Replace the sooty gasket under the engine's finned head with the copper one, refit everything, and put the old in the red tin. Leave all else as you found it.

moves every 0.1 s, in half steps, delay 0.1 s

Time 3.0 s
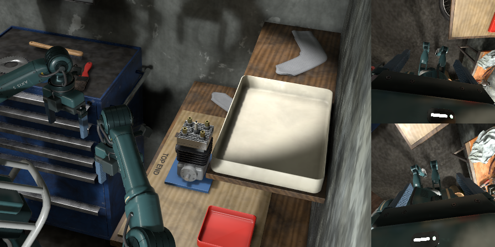C536 R466721477501600500584499446110e487695411 L423715533500600500584500446110e360688504

hold
R500496500 L500496500
R500488500e500488500 L500488500e500488500
R500476500e500472500 L500476500e498472501
R500464500e500462500 L500464500e498460501
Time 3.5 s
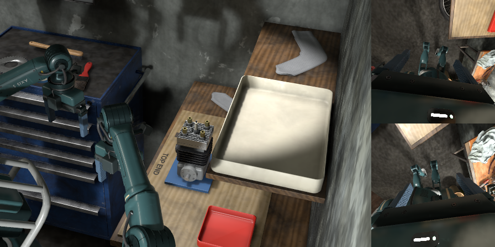C536 R466719477501600500584499446110e487694411 L423713533500600500584500446110e361688504

R500454500e499458502 L500454500e502458499
R500448500e497456503 L500448500e506460500
R500454500e499458502 L500454500e504460501
R500458500e500460500 L500460500e500460500
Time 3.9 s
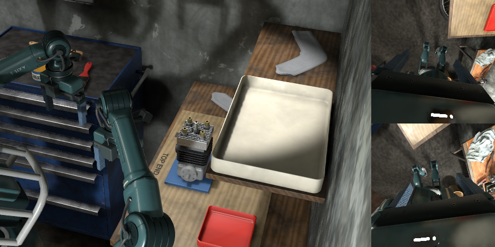C536 R466708477501600500584499446110e487685411 L423702533500600500584500446110e361679504

R500460500e500460500 L500460500e500460500
R500460500e500460500 L500458500e500460500
R500460500e500460500 L500458500e500460500
R500460500e500460500 L500460500e500460500
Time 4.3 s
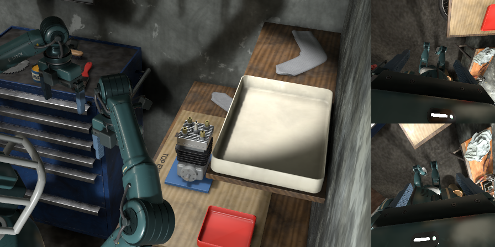C536 R466699477501600500584499446110e486676412 L423693533500600500584500446110e361670504

R500460500e500460500 L500462500e500460500
R500460500e502460499 L500462500e500460500
R500462500e502460499 L500462500e500460500
R500462500e502460499 L500462500e500460500
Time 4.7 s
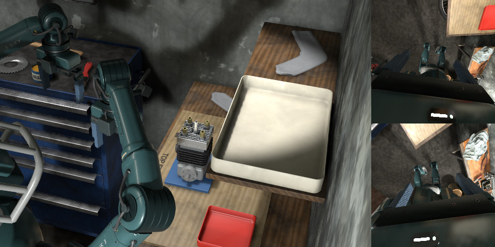C536 R466690477501600500584499446110e487667412 L423685533500600500584500446110e361661504

R500460500e500460500 L500460500e500460500
R500462500e499460498 L500462500e500460500
R500470500e503460497 L500468500e496458501
R500482500e505472497 L500482500e494468500
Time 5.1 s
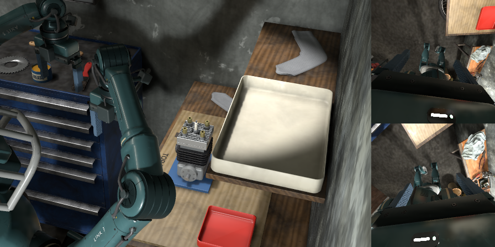C536 R466682477501600500584499446110e487658411 L423676533500600500584500446110e361652504

Re503488497 Le496486501
hold
hold
hold
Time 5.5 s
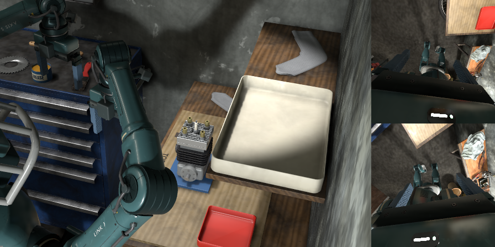C536 R466681477501600500584499446110e487655411 L423675533500600500584500446110e360648504

L500498500
B500501499
B501503496
B502505492
B503508489
B504511486
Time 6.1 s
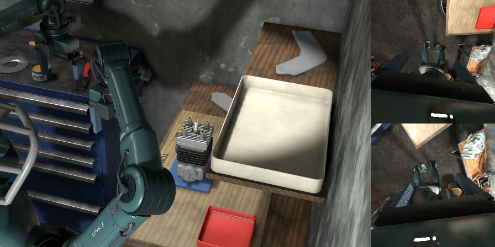C536 R466681477501600500583499445110e486655411 L424675533500600500584500445110e360648505

B505513482
B505515478
R500500500 B506518475
B507520472
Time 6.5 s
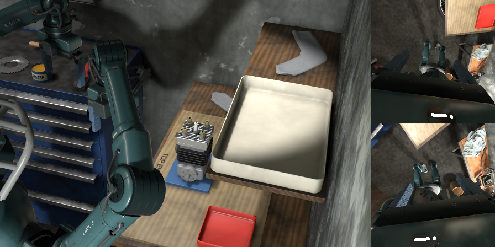C536 R465681478501600500580499440110e481655410 L426675536500600500581500441110e361648512

B508522469
B509524466
B510526463
B511528460
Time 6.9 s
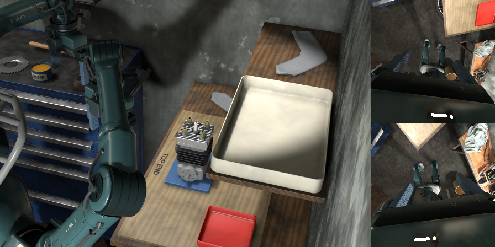C536 R462681479501600500574499433110e473655410 L429675540500600500575500434110e362648522

B511530458
B512531456
B513533453
B513535451
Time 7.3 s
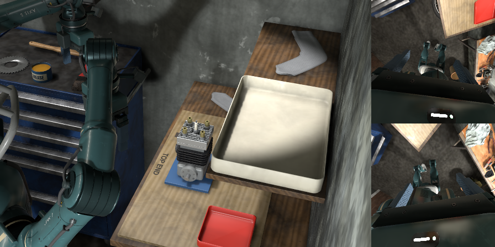C536 R459681480501600500565499424110e461655411 L434675546500600500566500425110e366648536

B513535450
B514536449
B515537448
B515538446
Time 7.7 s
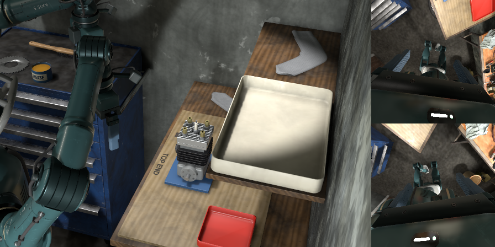C536 R456681483501600500553499415110e447655414 L441675551500600500554500416110e372648552

B515538445
B515539445
B515539445
B515539444
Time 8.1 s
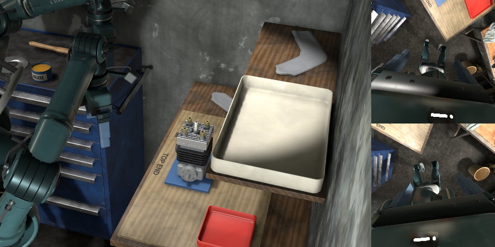C536 R453681486501600500538499407110e433655420 L450675556500600500539500408110e382648568

B515538445
B515539445
B515538446
B515538447
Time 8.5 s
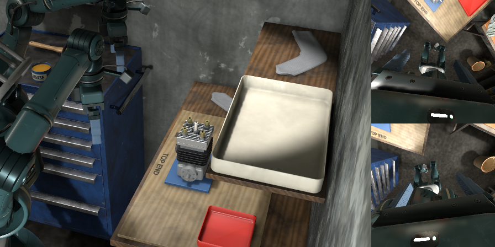C536 R451681489500600500522499402110e420655428 L459675559500600500523500403110e395648583

B515537448
B514536450
B513535450
B513533452
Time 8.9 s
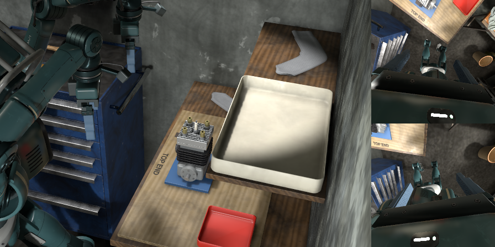C536 R449681494500600499506499400110e409655437 L469675561500600500507500400110e409648595

B512532454
B512531456
B511529459
B510527462
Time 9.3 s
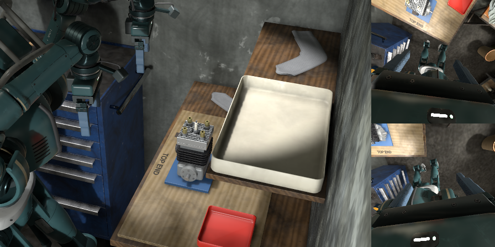C536 R448681497500600499492499400110e400655447 L477675561500600500493500400110e422648603

B509525465
B509524467
B508522469
B507519473
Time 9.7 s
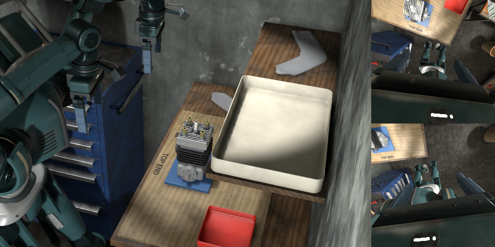C536 R448681500500600499481499402110e395655456 L484675560500600500482500402110e434648608

B506517476
B505514480
B504512483
B503510486
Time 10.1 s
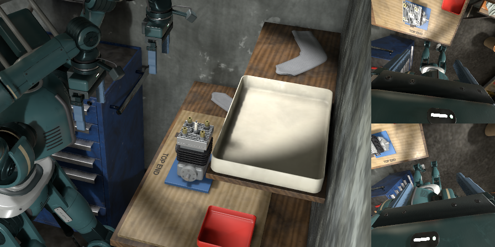C536 R448681502500600499473499404110e391655462 L488675559500600500474500403110e442648611

B502507490
B502505494
hold
hold
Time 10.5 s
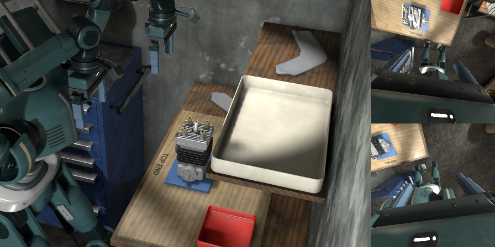C536 R448681503500600499470499405110e390655465 L490675559500600500471500404110e446648612

hold
hold
hold
hold
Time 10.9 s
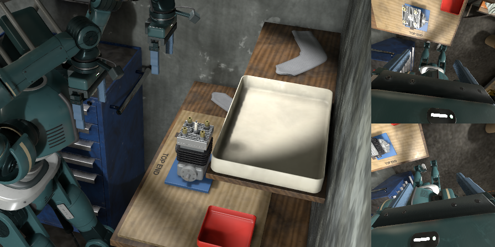C536 R448681503500600499470499405110e390655465 L490675559500600500471500404110e446648612

L509528518500500500460e512506532
L518556537500500500460e529514565
L525572547500500500460e544526580
L528578551500500500460e551538584
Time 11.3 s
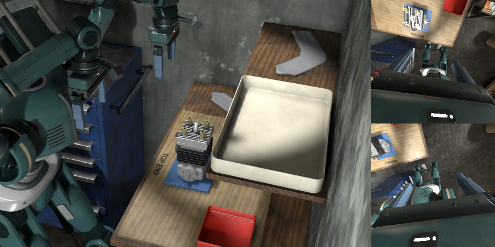C536 R448681503500600499470499405110e390655465 L493683564500600500471500404094e449650619

L526580551500500500460e554548581
L526580553500500500460e544550575
L529580554
L528580551
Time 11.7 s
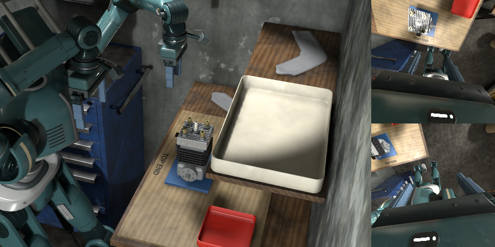C536 R448681503500600499470499405110e390655465 L499701575500600500471500404058e460659636

L526580551e523548556
L528580551e522552554
L528580553e513546548
L528580553e508544546
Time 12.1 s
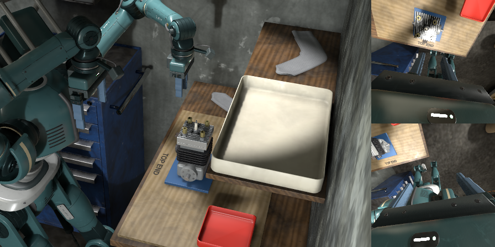C536 R448681503500600499470499405110e390655465 L505719587500600500471500404040e465670648

L526578551e515556548
L526578551
L524568543
L517552533e505544528
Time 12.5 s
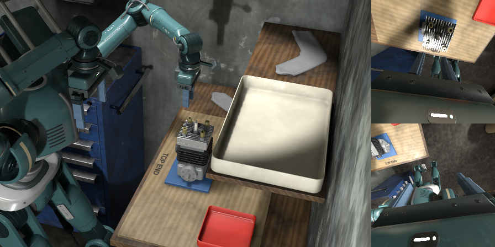C536 R448681503500600499470499405110e390654465 L511736598499600500471500404040e468681658

L509528518499500498500e505534519
hold
hold
hold
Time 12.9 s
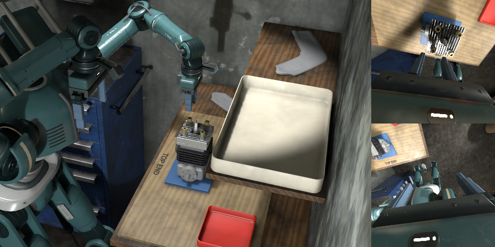C536 R448681503500600499470499405110e390654465 L512741601500600500471500404040e468687662

L500524500
L501550502
L501562502
L501558502
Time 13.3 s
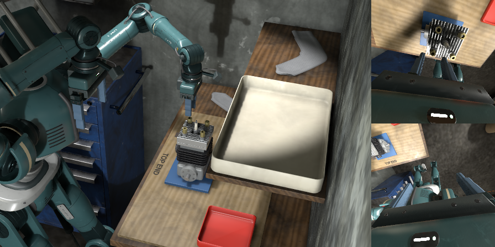C536 R448681503500600499470499405110e390655465 L512748601500600500471500404040e469689662

L500546500
L498532501e507524504
L500516500e505520505
L500506500
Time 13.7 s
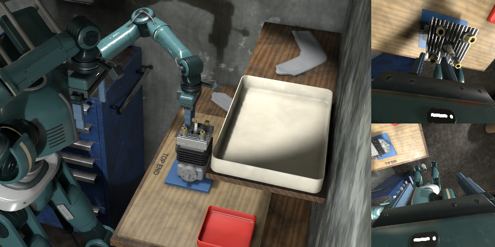C536 R448681503500600499470499405110e390655465 L512757601500600500471500404040e471694663

L500500500
L500500500500498500460
hold
hold
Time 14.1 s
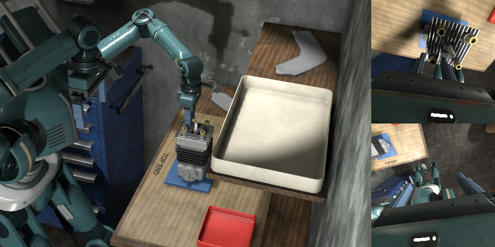C536 R448681503500600499470499405110e390654465 L512758601500600500471500404033e471695664

hold
hold
hold
hold
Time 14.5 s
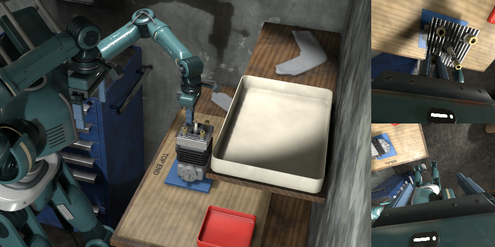C536 R448681503500600499470499405110e390654465 L512758601500600500471500404013e471695663

hold
L500498500500458500500
L500498500498414501500
L500498500498398501500e497488497
L500498500498396501500
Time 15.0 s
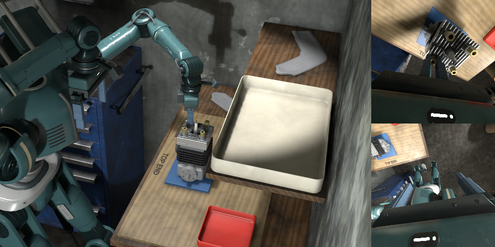C536 R448681503500600499470499405110e390655465 L512758601500600500512500401013e471695663

L500498500498396501500e499504502
L500498500498396501500
L500498500496396501500
L500498500496396501500
